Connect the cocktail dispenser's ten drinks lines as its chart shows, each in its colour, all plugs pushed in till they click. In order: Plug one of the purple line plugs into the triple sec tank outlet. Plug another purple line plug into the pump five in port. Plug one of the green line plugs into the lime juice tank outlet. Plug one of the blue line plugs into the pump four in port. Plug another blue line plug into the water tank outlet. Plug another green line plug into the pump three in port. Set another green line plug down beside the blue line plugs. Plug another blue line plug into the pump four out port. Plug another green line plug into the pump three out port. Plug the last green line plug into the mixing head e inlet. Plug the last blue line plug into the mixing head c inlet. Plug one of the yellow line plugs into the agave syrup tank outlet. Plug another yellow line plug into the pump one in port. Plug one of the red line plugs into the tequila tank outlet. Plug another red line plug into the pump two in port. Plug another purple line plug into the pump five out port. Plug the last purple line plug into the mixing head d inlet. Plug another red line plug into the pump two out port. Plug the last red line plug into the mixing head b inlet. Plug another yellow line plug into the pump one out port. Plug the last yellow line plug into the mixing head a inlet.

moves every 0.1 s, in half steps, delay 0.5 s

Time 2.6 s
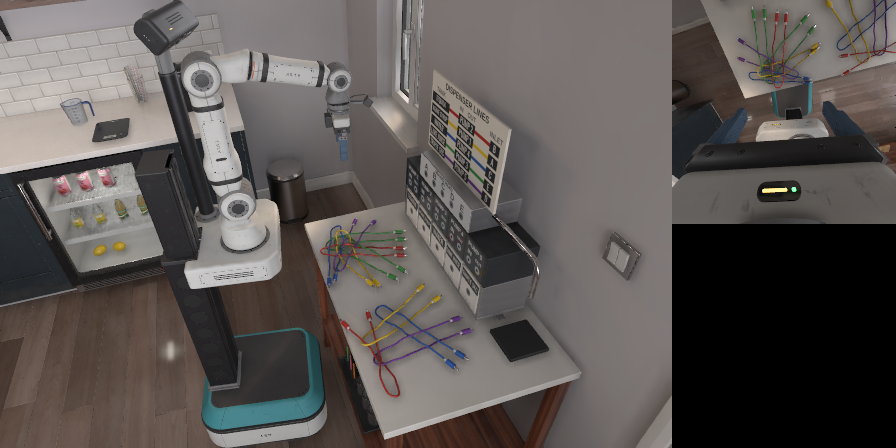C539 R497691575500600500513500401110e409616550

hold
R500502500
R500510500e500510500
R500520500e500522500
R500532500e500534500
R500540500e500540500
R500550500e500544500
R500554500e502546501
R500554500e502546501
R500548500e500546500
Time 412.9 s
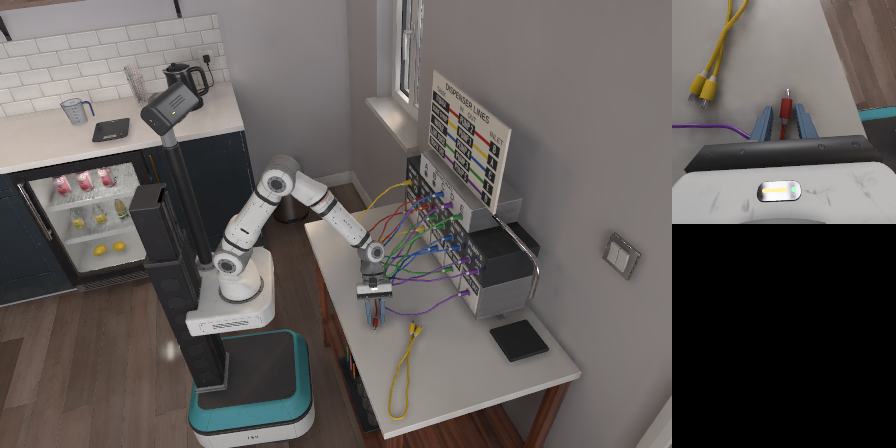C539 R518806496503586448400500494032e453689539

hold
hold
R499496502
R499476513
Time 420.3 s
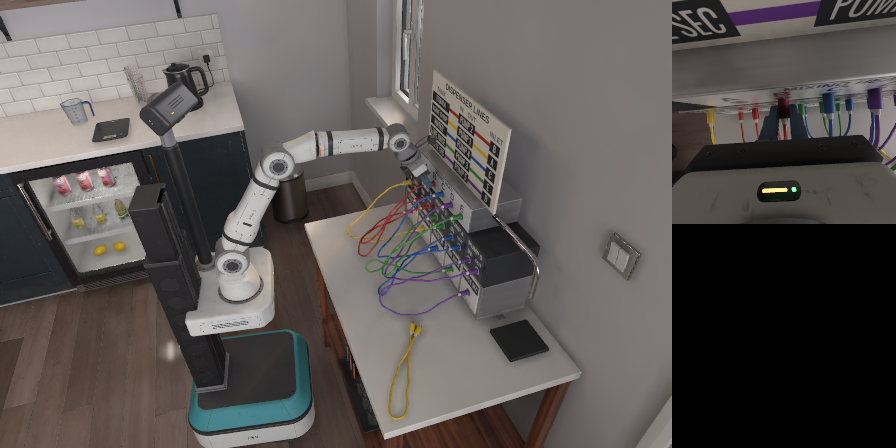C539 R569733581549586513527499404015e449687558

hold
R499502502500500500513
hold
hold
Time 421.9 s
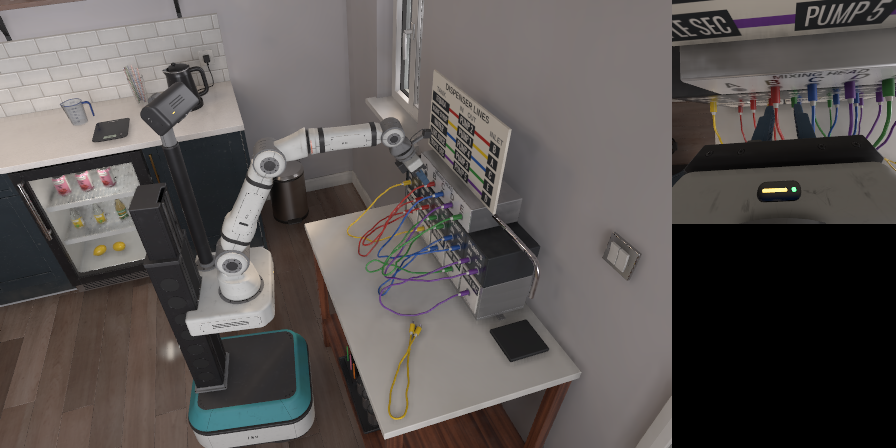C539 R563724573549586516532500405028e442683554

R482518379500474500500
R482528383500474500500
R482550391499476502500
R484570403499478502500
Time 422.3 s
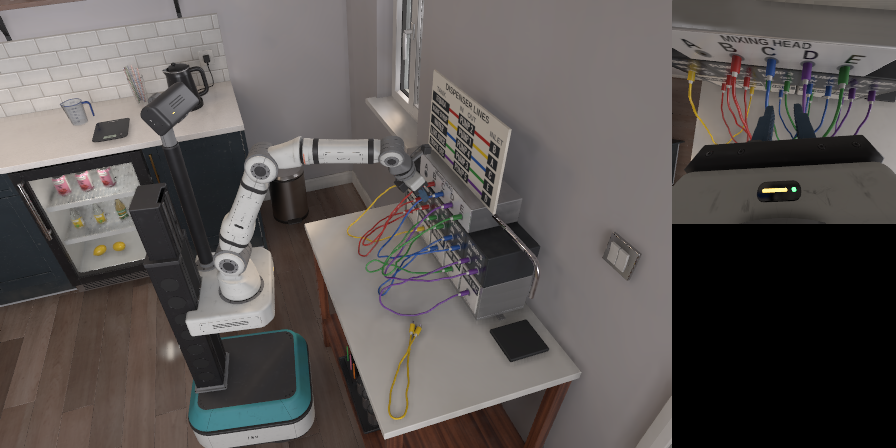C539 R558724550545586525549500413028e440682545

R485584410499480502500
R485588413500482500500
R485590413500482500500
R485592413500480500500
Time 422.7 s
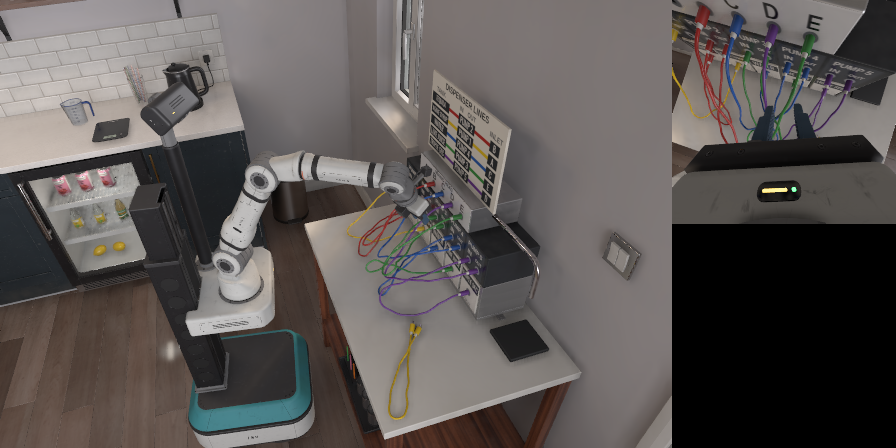C539 R554728525539586533564500423028e443685535

R485590413499480502500
R485590413499482502500
R487594419498484499500
R488600429498486499500
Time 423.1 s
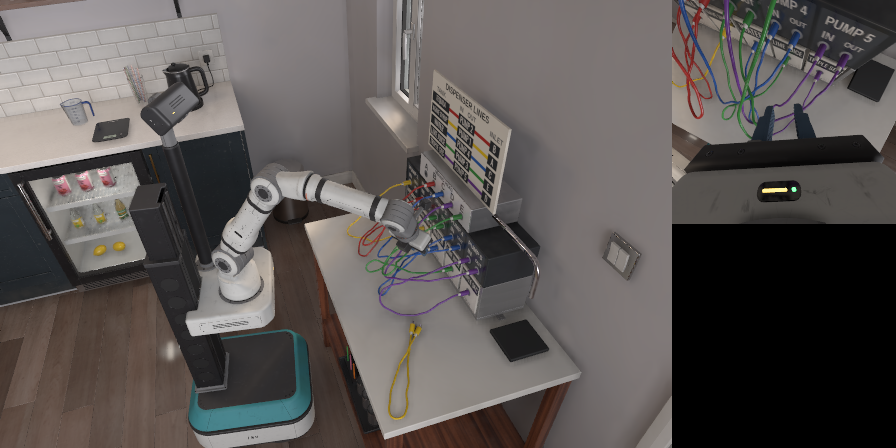C539 R551743507534586538575500433028e448689525

R490606453500490500500
R495606476499494502500
R498592492
R499570497
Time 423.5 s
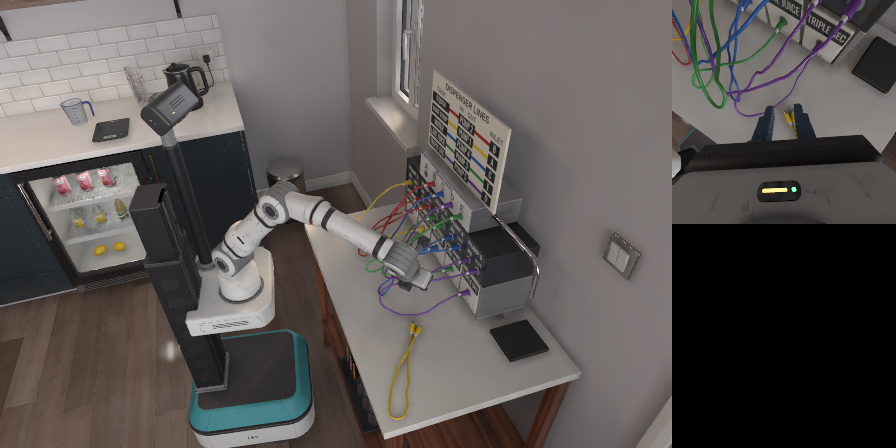C539 R548762489528586542583501444028e454698514

R498538499
R500516500
R500502500
hold
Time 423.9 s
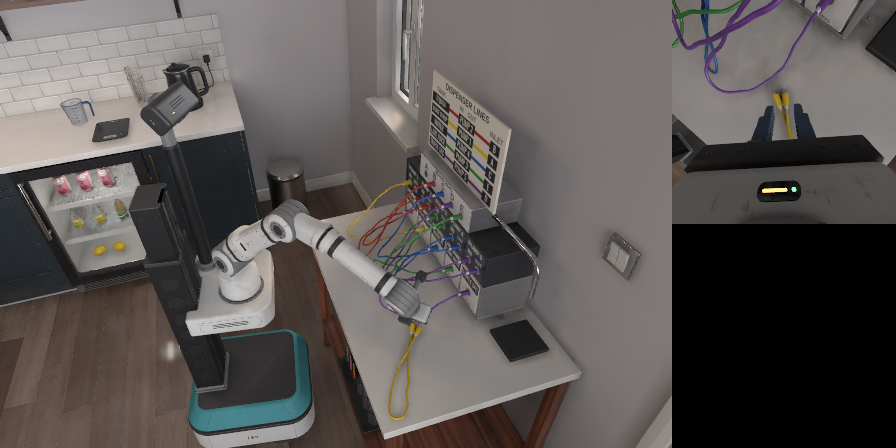C539 R546782479525586544587501451028e460706506

hold
hold
R514510520
R528522539500498500500
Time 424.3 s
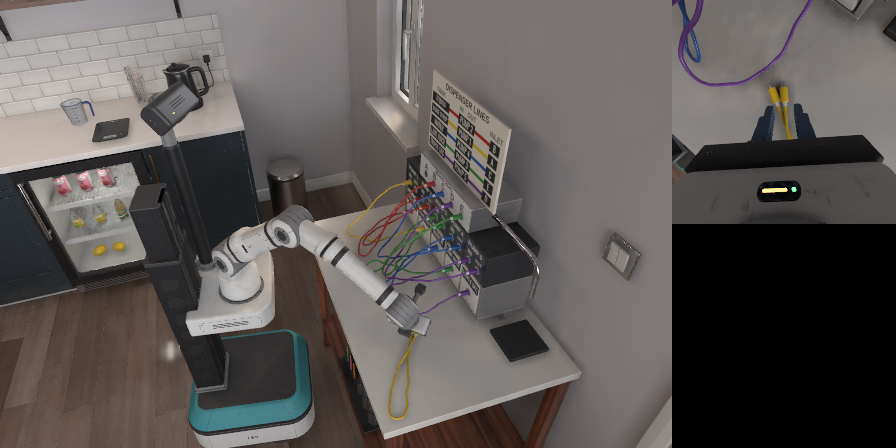C539 R546792478524587544587501451028e462709504

R538532554
R538530554
R533526547501500498500
R526524538
R514524520
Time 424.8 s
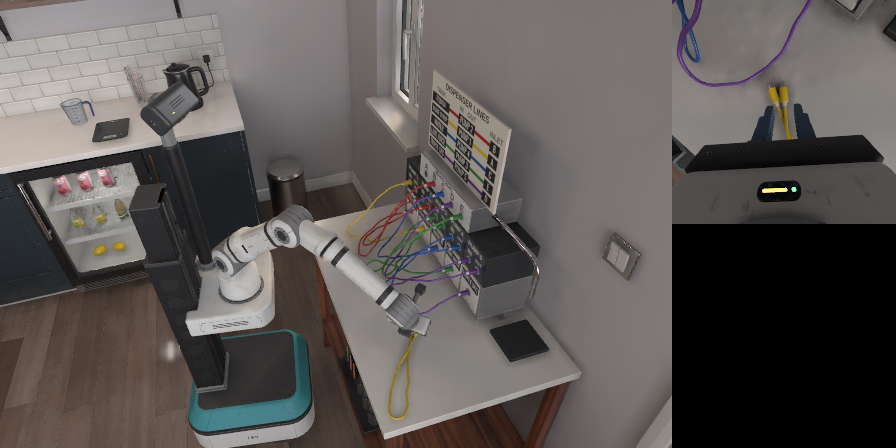C539 R547793479524587544587500451028e462709505

R505526507
R500524500
R501518498
R508508491
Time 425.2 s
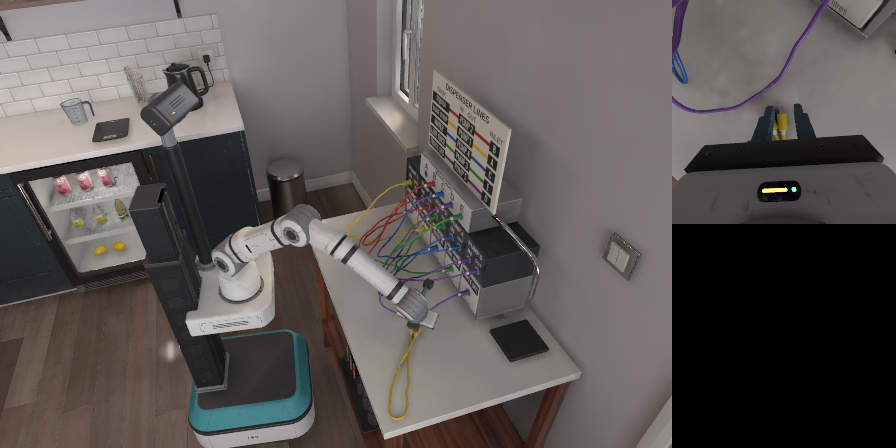C539 R554799490524587544588500452028e467712509

R516502479
R522500474
R520496473
R509478480
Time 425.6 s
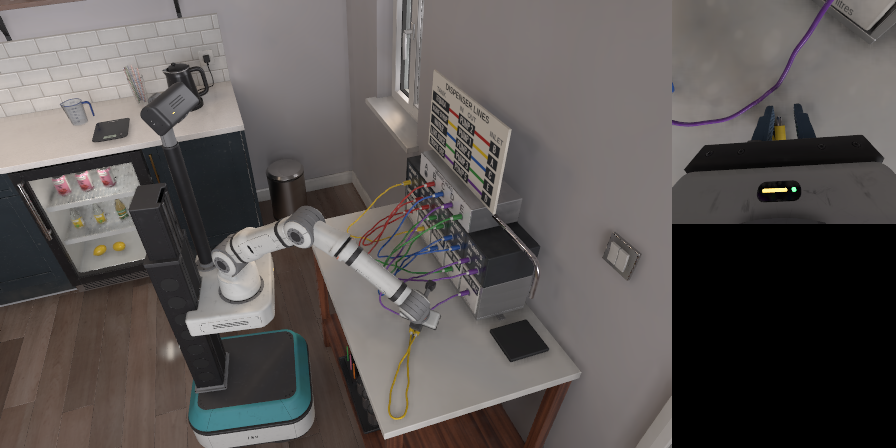C539 R556804492524586544588500452028e469714509

R497462489
R493460496
R494472499
R497488498
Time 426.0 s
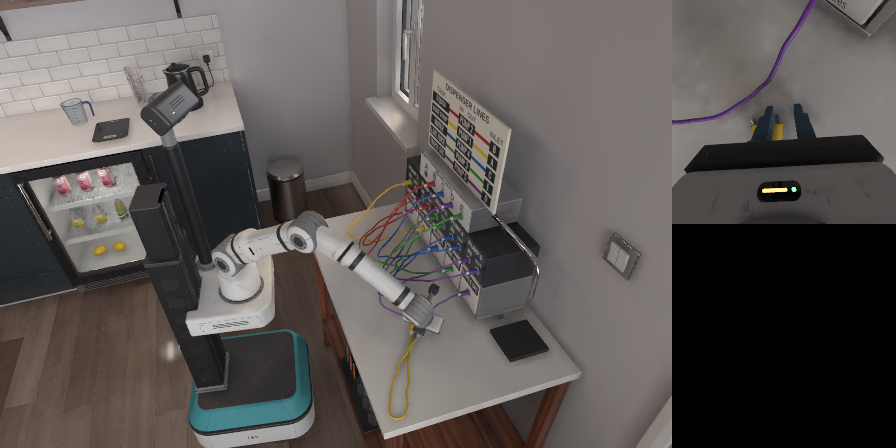C539 R559805489524586544588500452028e471718507

R497492501
hold
hold
hold
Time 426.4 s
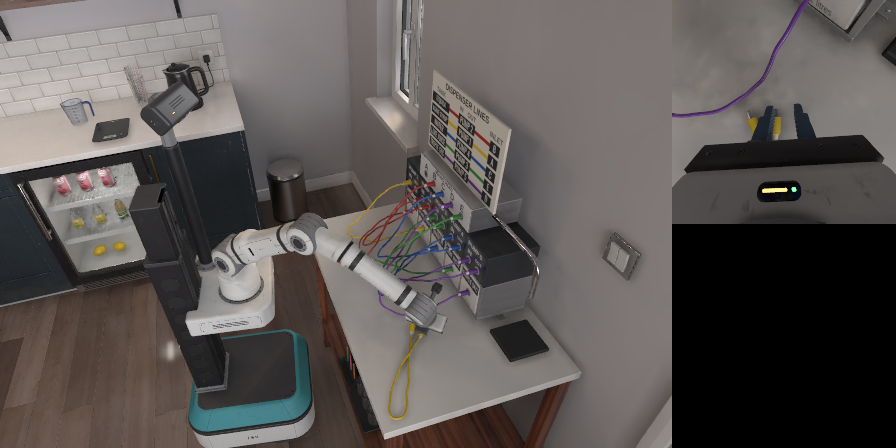C539 R559799486524586544588500452028e471718506

R482506483501506498500
R465512468503512499500
R464522470504514498500
R479532488503510499500
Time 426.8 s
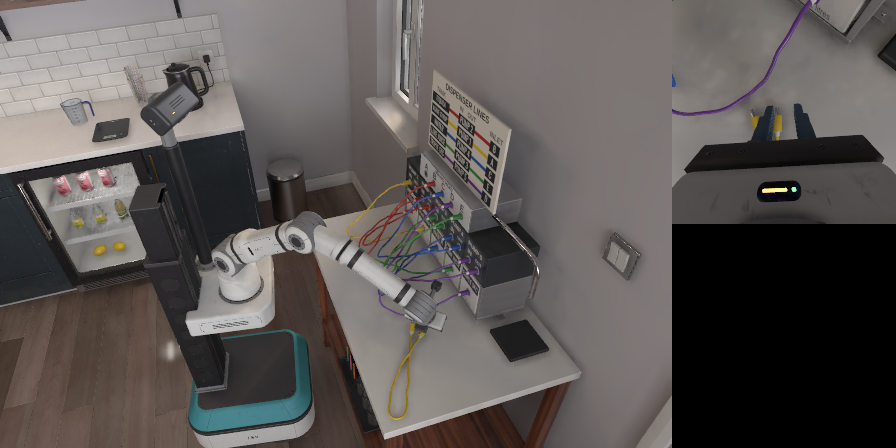C539 R559798486524586544588500452028e470717506

R496536502501506498500
R502530508
R505516507
hold
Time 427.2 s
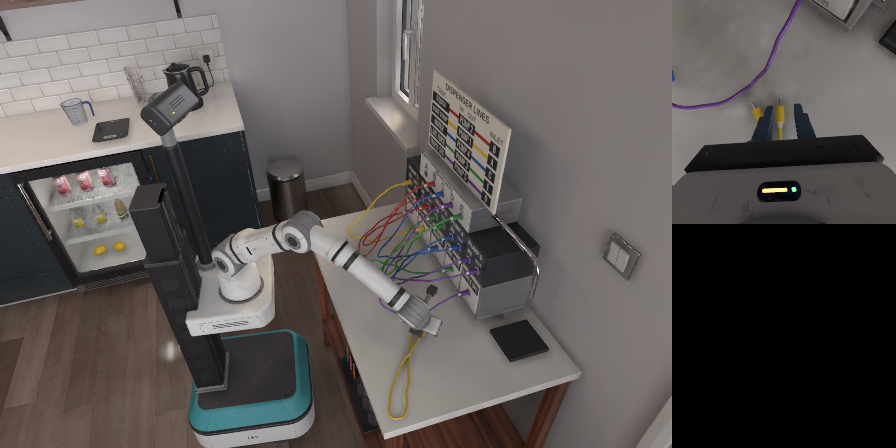C539 R555799482527586544585500447028e468715505

hold
hold
hold
hold
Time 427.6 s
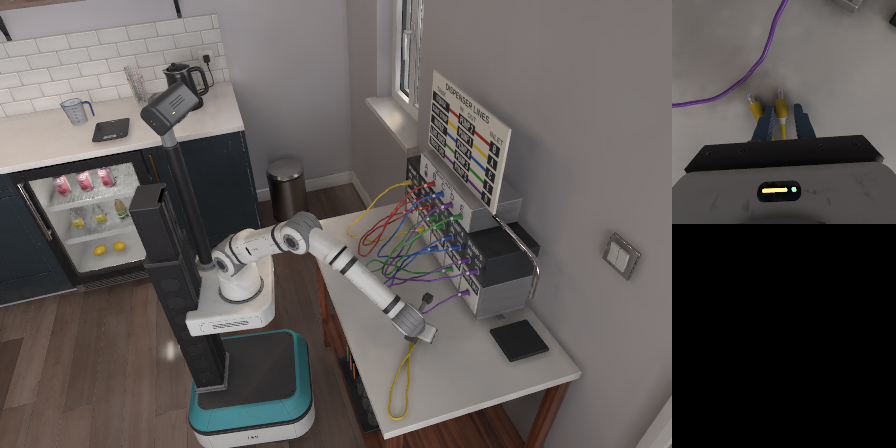C539 R554806483530585544583500444028e467715504

R500500500500500500472
hold
hold
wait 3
R495482493
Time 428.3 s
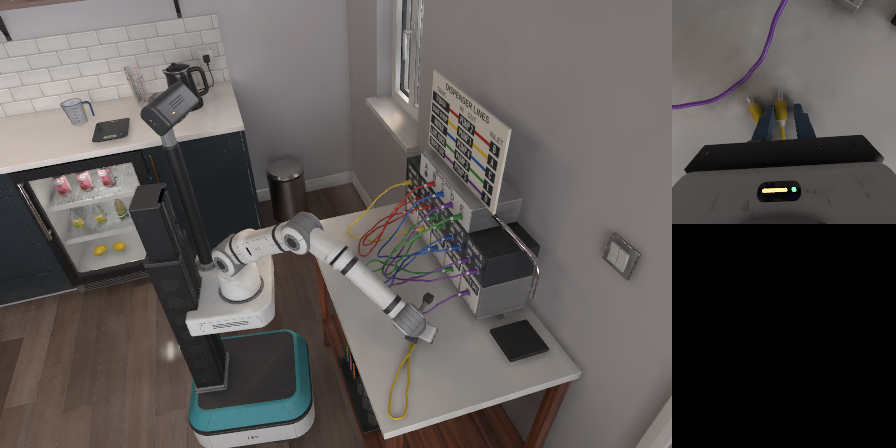C539 R554806483530585544583500444028e467715504

R486454480
R480422470
R481400473
R486388480500502500500
R490382490502506501500
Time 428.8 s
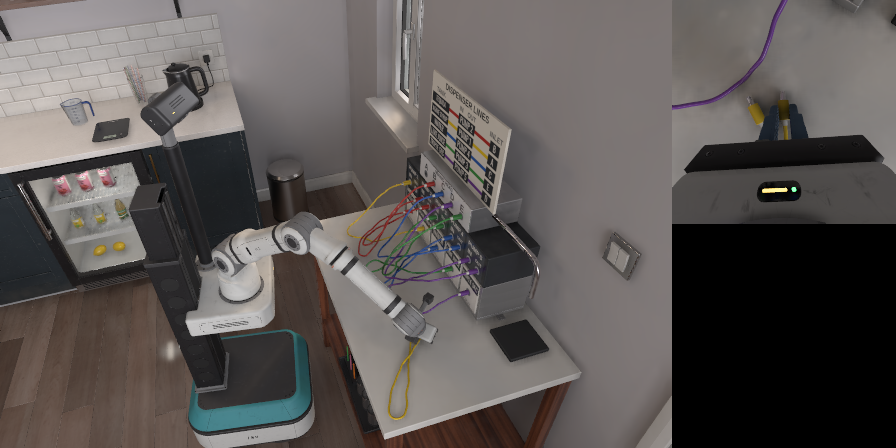C539 R554806483530585544583500444015e467715504

R491380492504514498500
R490382494508526493500
R486380496510538490500
R482380494511546488500
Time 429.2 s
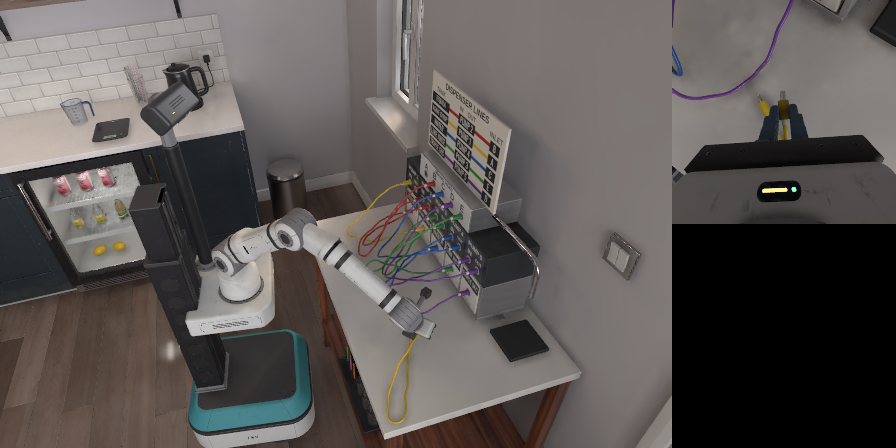C539 R551793478530585543583499444015e463711504

R481382496512548486500
R482382494512548484500
R483382497509546484500
R485380498508544486500
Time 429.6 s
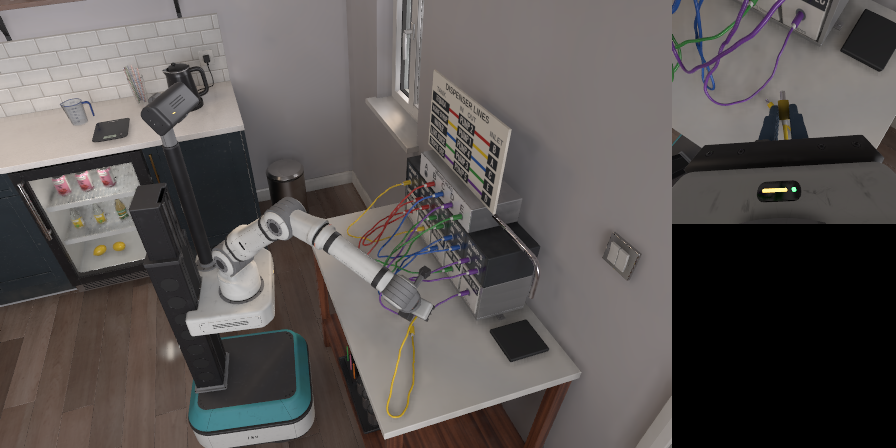C539 R549769476536583542577500436015e455702507

R485380498506542485500
R486380501505538484500
R486380504505536484500
R488380505502534485500
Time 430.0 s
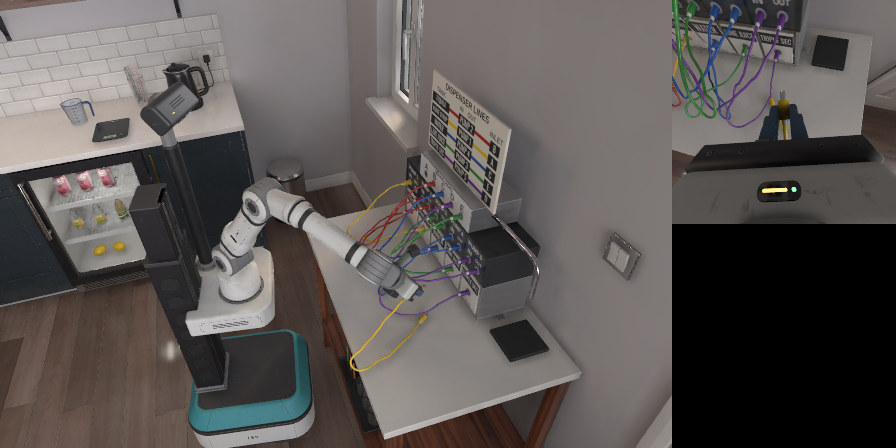C539 R546745475556576534552500415015e442690514

R490380506502532485500
R489380507501530487500
R486380508501530487500
R486380508499530486500
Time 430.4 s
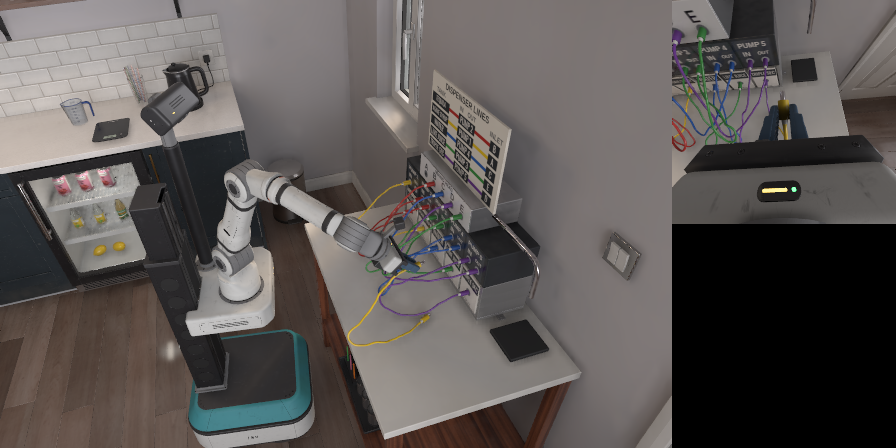C539 R542721475571568519525500403015e429681524

R481380512497530485500
R479380516496530486500
R475380523498530487500
R472380528498530487500
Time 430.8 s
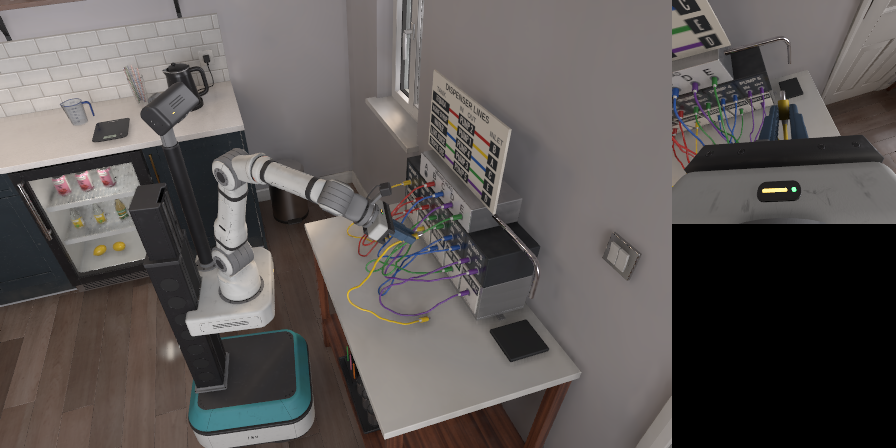C539 R540697476580560502503500400015e421677532

R469384533497528489500
R469388538497526494500
R471406543498522499500
R474430550503514506500
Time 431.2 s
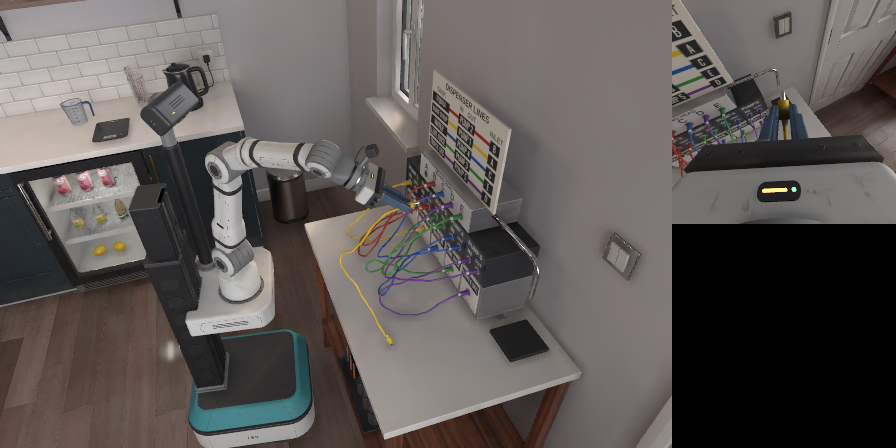C539 R536674479584552484482499402015e415675538

R475468559506504513500
R478506566510492519500
R479542573507486520500
R478566578506482517500
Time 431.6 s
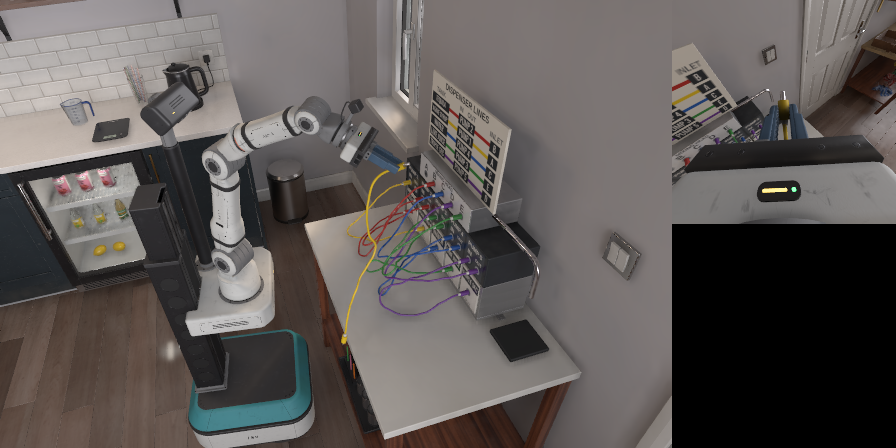C539 R530650485583546467463500407015e414675541

R479580585505480512500
R481586589503480506500
R488588590501478505500
R491586592501476505500
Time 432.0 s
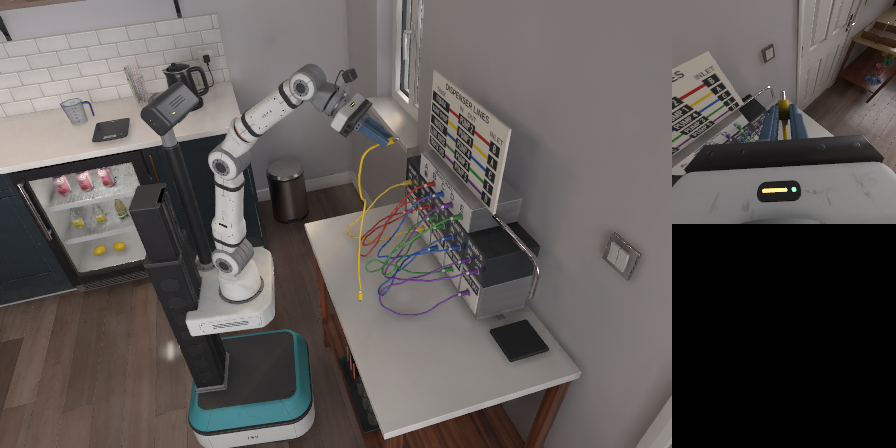C539 R526642497578553465459500409015e417675542

R494584591503476506500
R496582592503474506500
R499578594501474505500
R499576594501472505500
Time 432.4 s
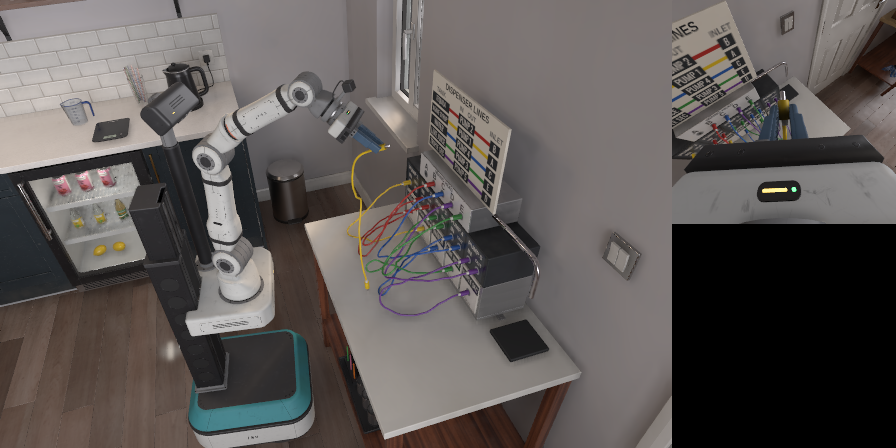C539 R522657513576560476471499404015e402673548

R499576594501470505500
R496574595501470505500
R495572596500470504500
R493572597499470506500
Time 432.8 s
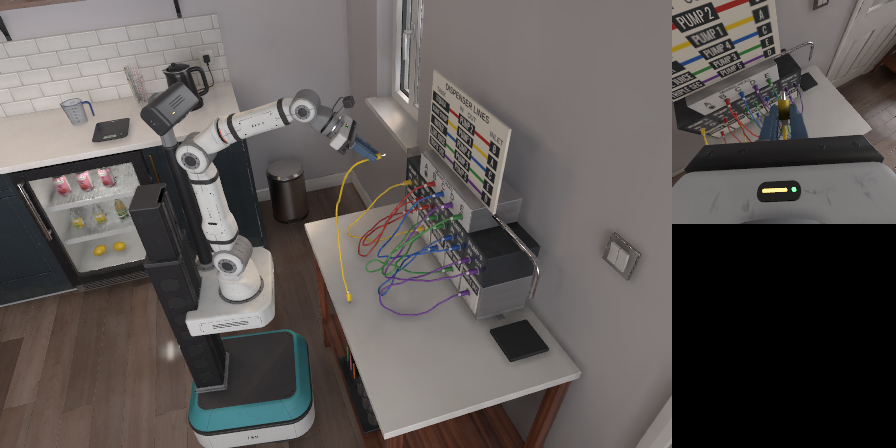C539 R521674532577563489487499401015e391673550

R491574596499470506500
R494576595500472507500
R497576593500476507500
R503578592498480508500
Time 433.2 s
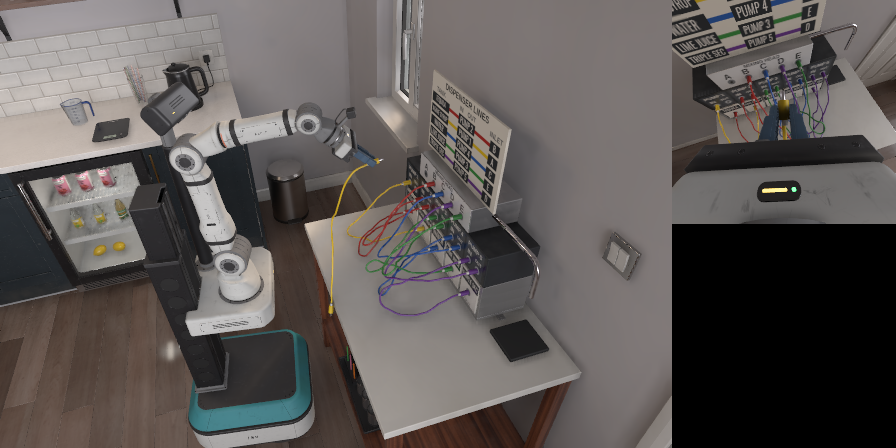C539 R521689550575565505506500400015e386674549

R510582587497486510500
R519584583496490511500
R529586574496498514500
R539586569496504514500
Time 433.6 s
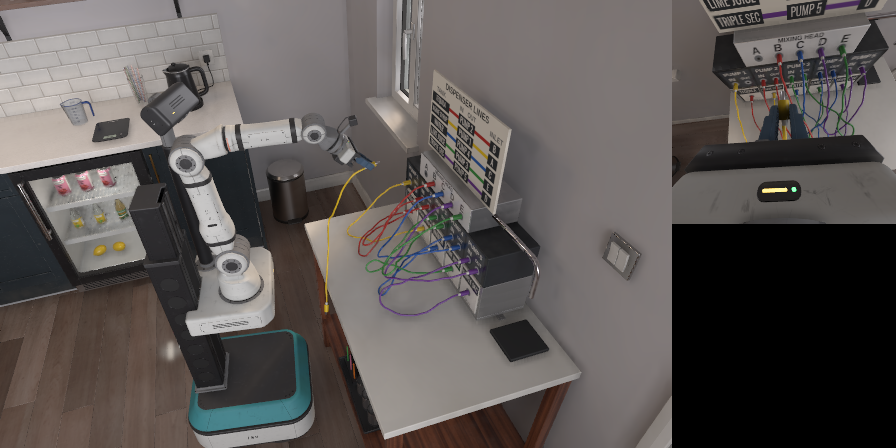C539 R519704570571568518526499403015e386674547

R547588562495510516500
R552586558494510515500
R557586553495510513500
R562584549496508511500
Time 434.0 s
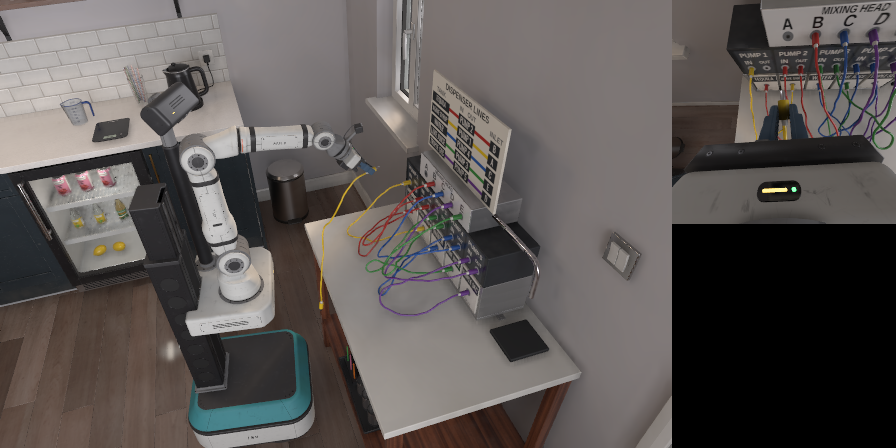C539 R521721587564573524536499407015e395673548

R566582545498506511500
R572578539498502511500
R571566534499500506500
R564548525
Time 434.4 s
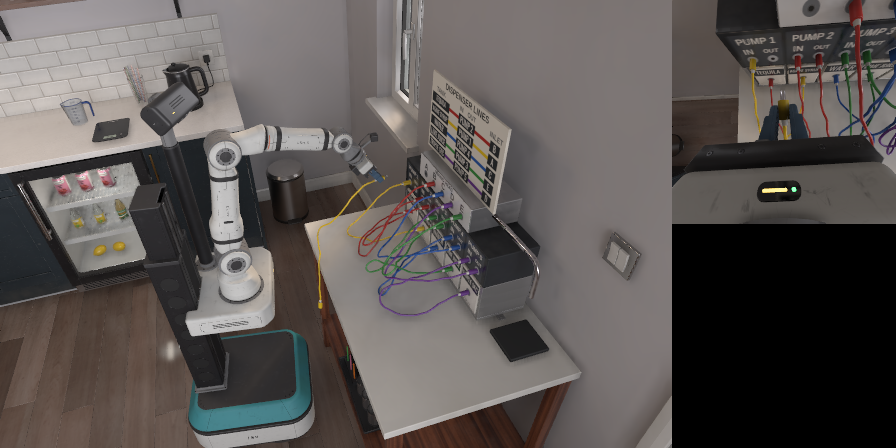C539 R530738600557580518531500405015e412674555

R546528517500500500500
R524512507
R508502502
hold
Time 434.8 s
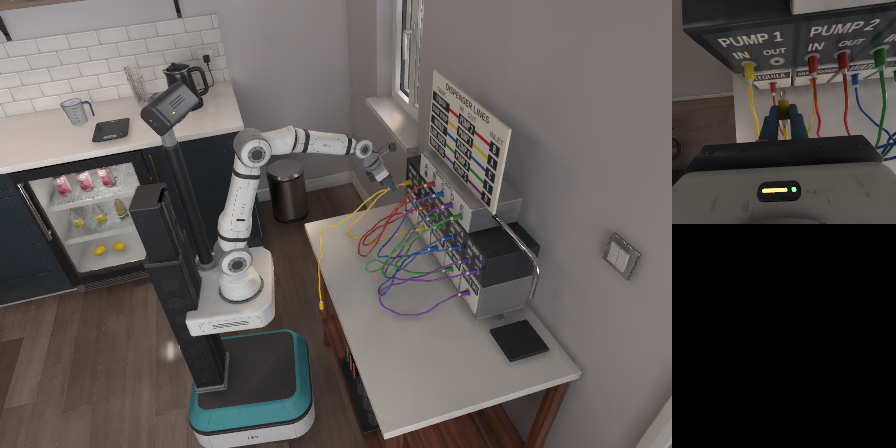C539 R544755609550585514527500404015e432680564

R500498500
hold
hold
hold
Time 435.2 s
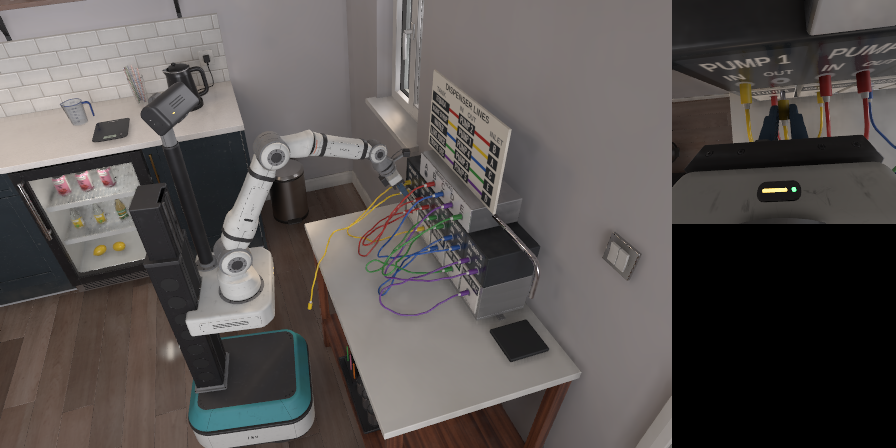C539 R554762613549586514527500404015e443686569

hold
hold
hold
hold
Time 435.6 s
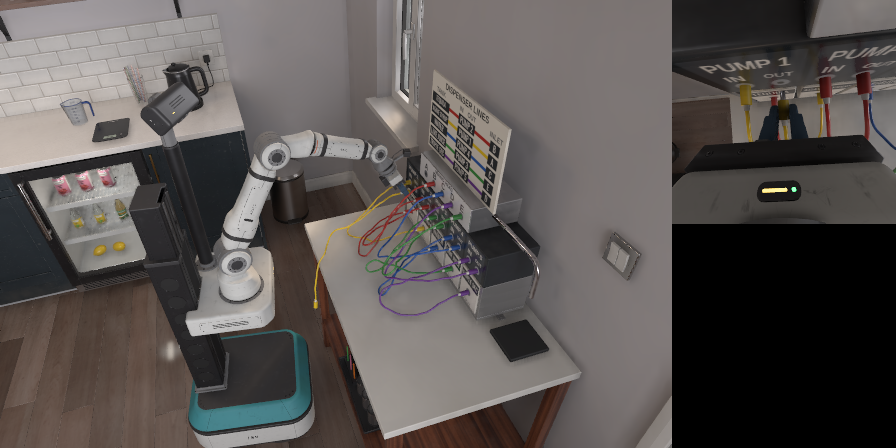C539 R554762613549586514527500404015e443686569

hold
hold
R505494503
R510490506
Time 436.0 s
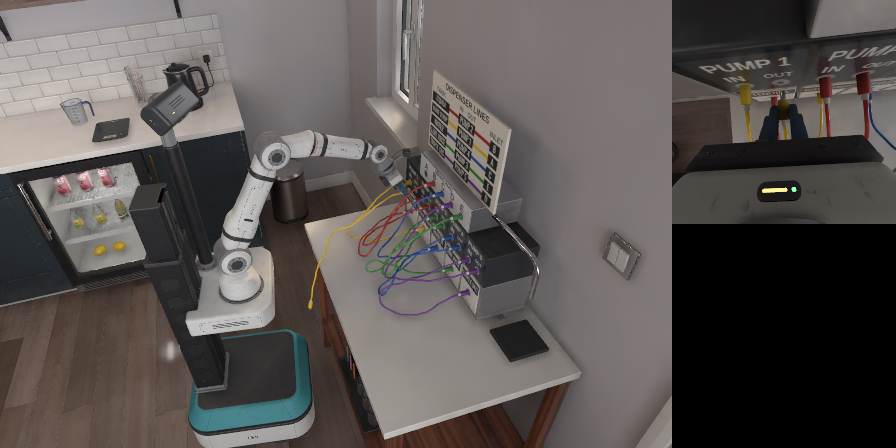C539 R554762613549586514527500404015e443686569

R512494507
R513500505
R514506504
R516506505
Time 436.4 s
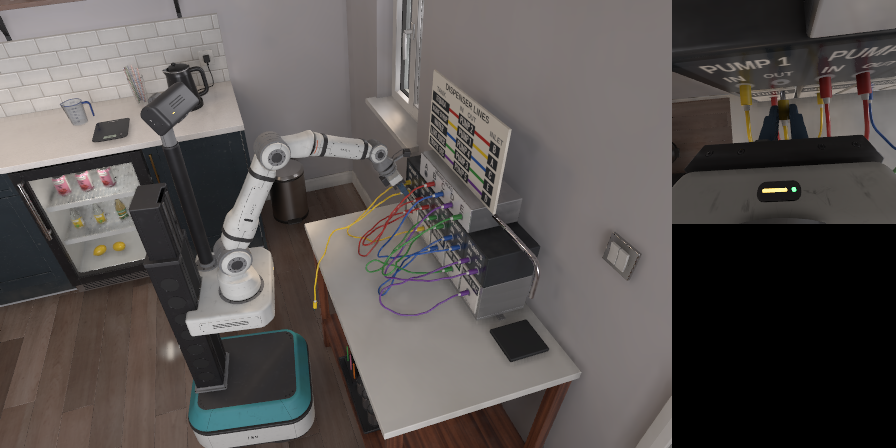C539 R554762613549586514527500404015e443686569

R518502506
R522500506
R526500508
R526500508
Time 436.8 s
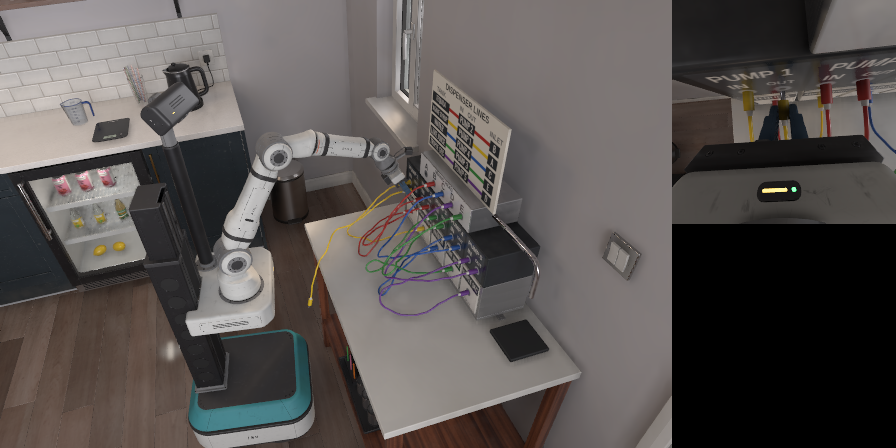C539 R556761614549586514527500404015e445687570

R526500508
R516500505
R508500502
R500500500
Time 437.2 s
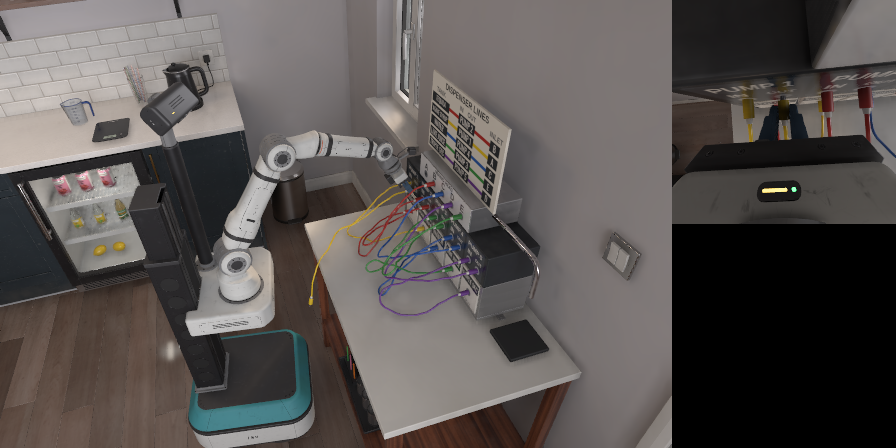C539 R559762615549586514527500404015e447688571

R498500499
hold
hold
hold
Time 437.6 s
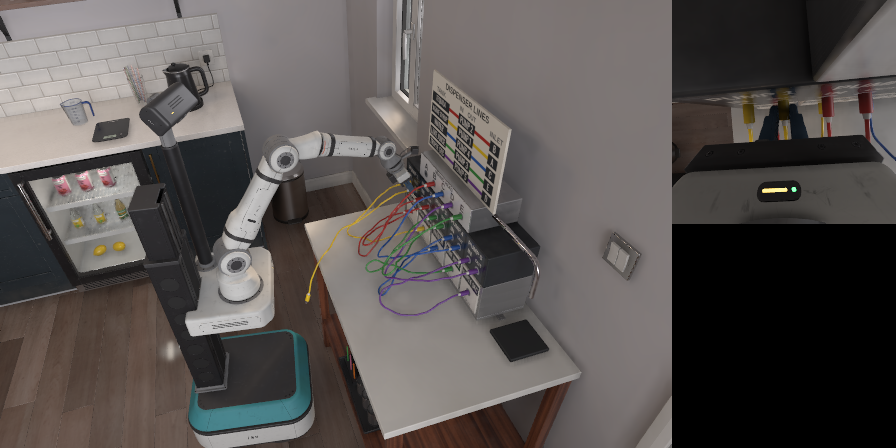C539 R560762615547587513527500404015e450690572

hold
R498498499
hold
R496498500
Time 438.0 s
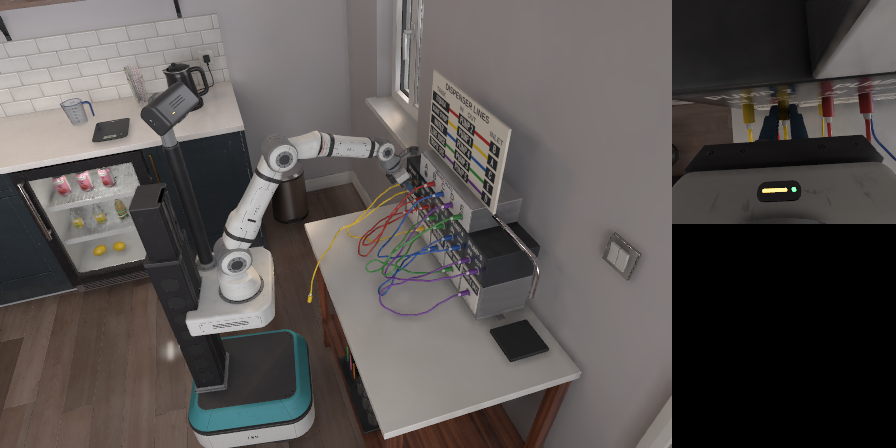C539 R560762615549586514527500404015e448689571

hold
hold
hold
hold
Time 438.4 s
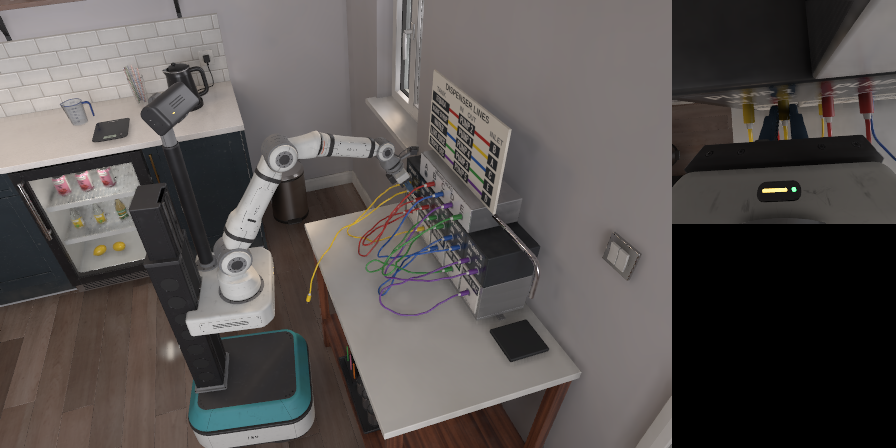C539 R560762615549586514527500404015e448689571

hold
hold
hold
hold
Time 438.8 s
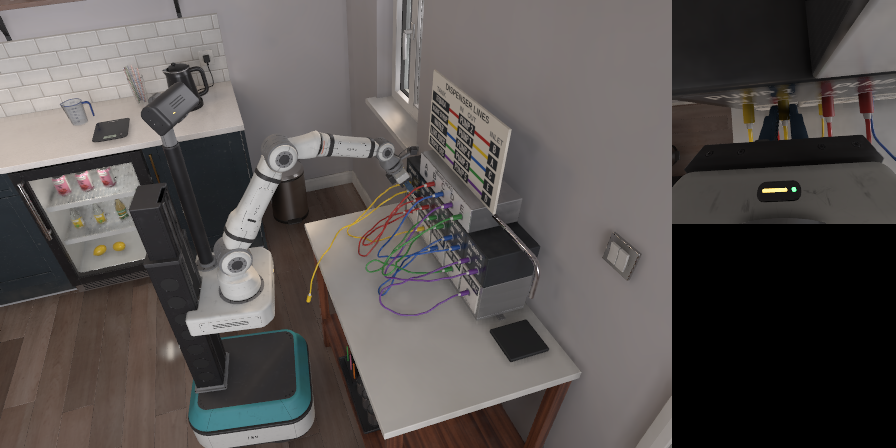C539 R560762615549586514527500404015e448689571

hold
hold
hold
R498498499500500500500
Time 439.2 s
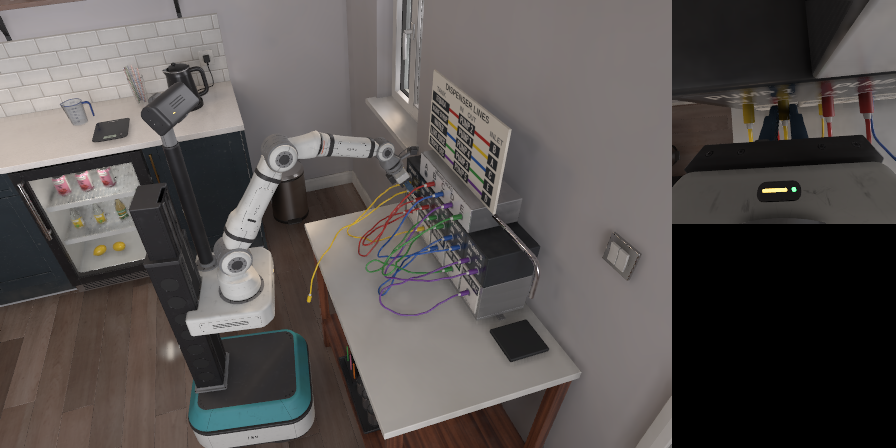C539 R560762615549586514527500404015e448689571

hold
hold
hold
hold
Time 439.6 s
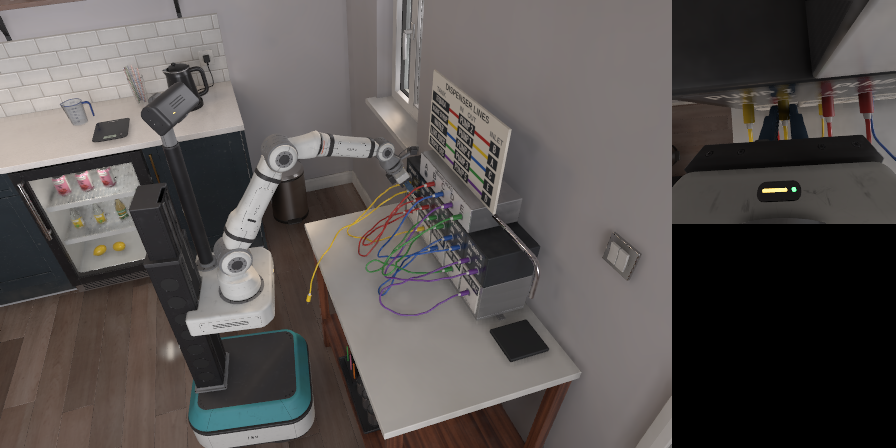C539 R560762615549586514527500404015e448689571

hold
hold
hold
hold
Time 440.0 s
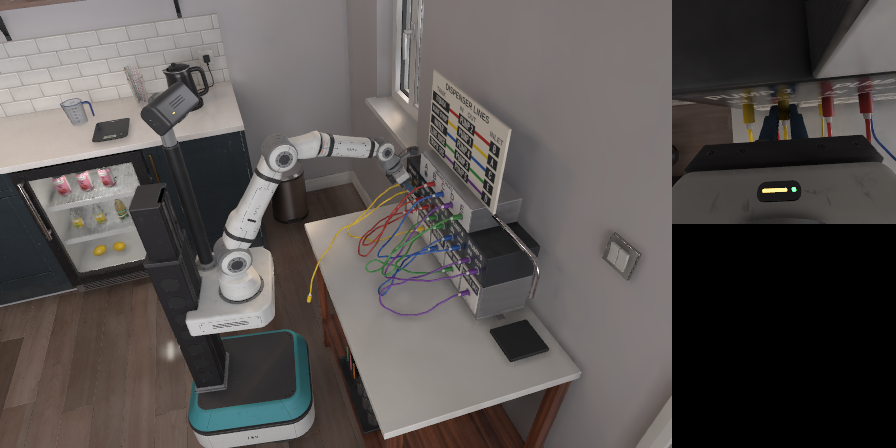C539 R560762615549586514527500404015e448689571

R500498500500500500513
hold
hold
hold
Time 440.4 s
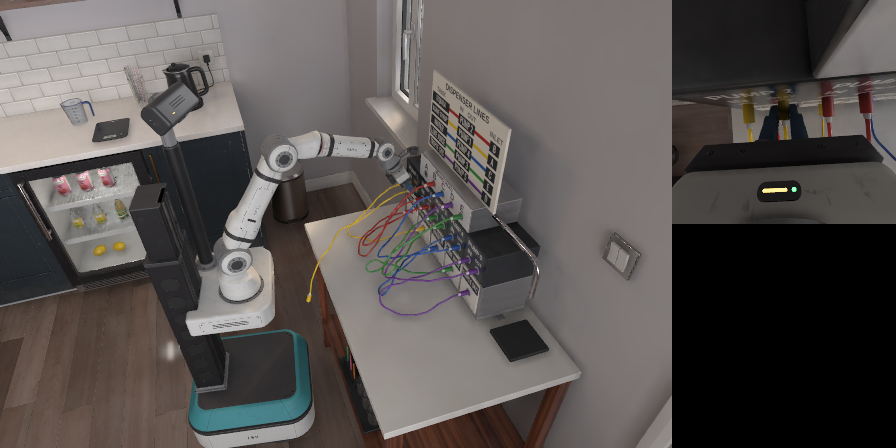C539 R560762615549586514527500404015e448689571

hold
hold
R492490498
R478462494
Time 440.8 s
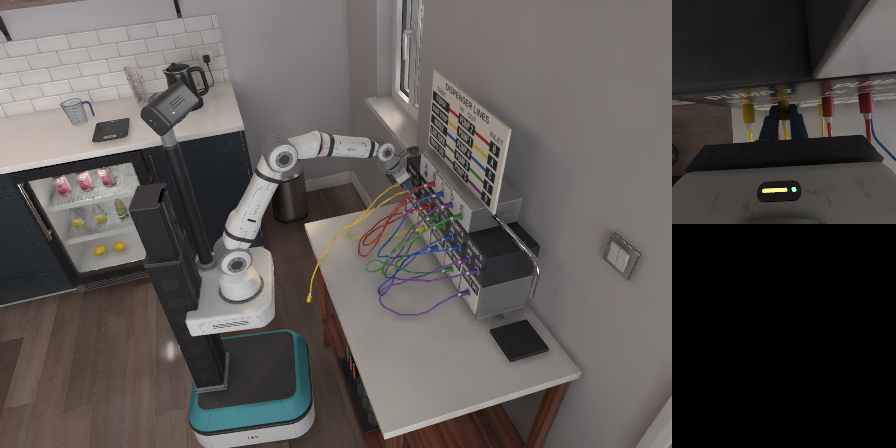C539 R560762615549586514527500404015e448689571

R458446485499510502500
R438460471499532506500
R425492462498552511500
R421518457500564512500
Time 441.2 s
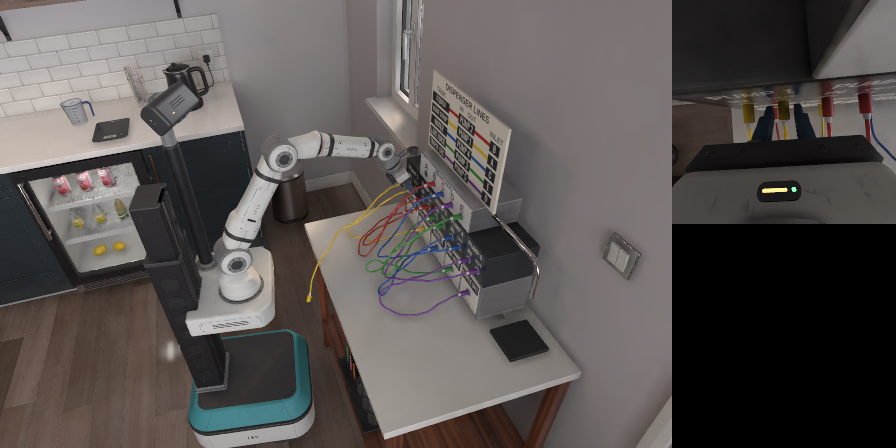C539 R560761615549586514527500404028e448689571

R422530455500568512500
R423536458500570512500
R423538458502570513500
R422538460505570512500
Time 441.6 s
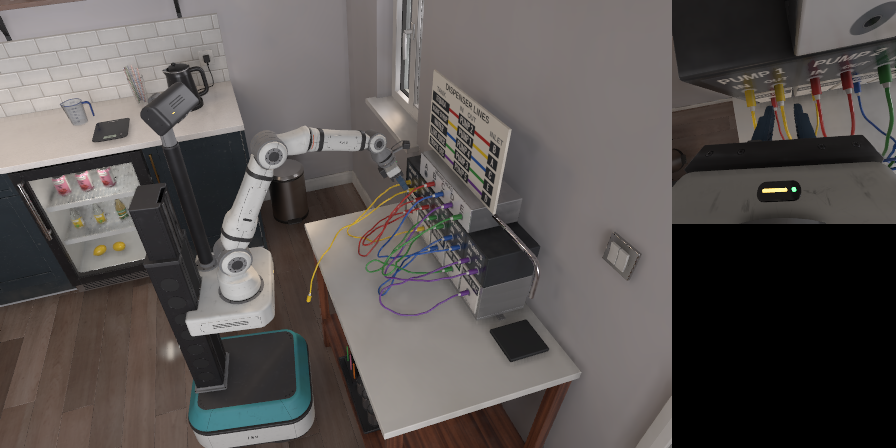C539 R551754611549587507514500401028e441685569

R422538460506570513500
R421536461507568511500
R421536461508568509500
R420536463508568509500
